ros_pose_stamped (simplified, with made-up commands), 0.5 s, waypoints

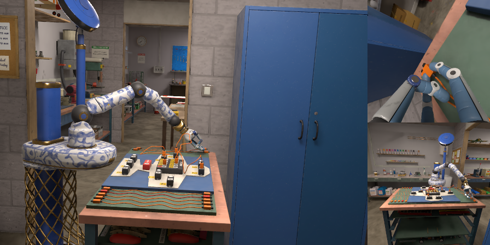R 590 517 56, 71 27 -66, -62 -20 -75, 21, tips 0 28 100, 14 2 149, -14 2 148. Base. Camera 1235 -1592 555, -34 93 -15, 93 35 4
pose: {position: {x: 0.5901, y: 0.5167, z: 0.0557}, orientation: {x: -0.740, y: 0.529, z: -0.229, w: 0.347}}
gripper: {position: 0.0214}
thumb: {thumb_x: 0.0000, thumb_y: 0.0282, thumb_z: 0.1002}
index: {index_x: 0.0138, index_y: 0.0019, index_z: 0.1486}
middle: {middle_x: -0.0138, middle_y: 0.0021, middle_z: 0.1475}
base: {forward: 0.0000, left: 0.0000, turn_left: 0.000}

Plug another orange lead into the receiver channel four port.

pose: {position: {x: 0.5948, y: 0.3763, z: 0.1624}, orientation: {x: -0.636, y: 0.708, z: -0.009, w: 0.307}}
gripper: {position: 0.0068}
thumb: {thumb_x: 0.0000, thumb_y: 0.0281, thumb_z: 0.1003}
index: {index_x: 0.0003, index_y: 0.0001, index_z: 0.1429}
middle: {middle_x: 0.0007, middle_y: -0.0005, middle_z: 0.1414}
base: {forward: 0.0000, left: -0.0001, turn_left: 0.000}
